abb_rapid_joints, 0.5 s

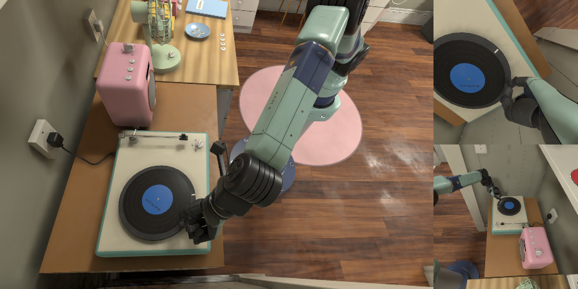R joints 51 51 23 63 -44 47 -119, 559 -544 142, 28 -88 -38, -2 39 -92, 0, tips 33 78 94, 29 109 122, 5 40 64, -10 37 59, -22 37 55. Camera 648 -505 671, -49 11 -86, 3 99 11
MoveAbsJ [51.0,51.0,23.3,63.0,-44.4,46.6,-119.0], vmax, fine, tool0;
g_MoveTo 0.0;
Set_thumb [33.2,78.1,94.4];
Set_index [28.9,109.0,121.7];
Set_middle [5.3,40.4,63.9];
Set_ring [-9.8,37.3,59.2];
Set_little [-22.2,37.1,54.7];

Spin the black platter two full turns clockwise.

MoveAbsJ [52.7,67.8,26.5,31.0,-40.6,56.4,-137.7], vmax, fine, tool0;
Set_thumb [32.4,77.8,94.3];
Set_index [29.3,114.0,119.7];
Set_middle [5.3,40.6,64.4];
Set_ring [-9.9,37.4,59.1];
Set_little [-22.0,37.1,54.7];
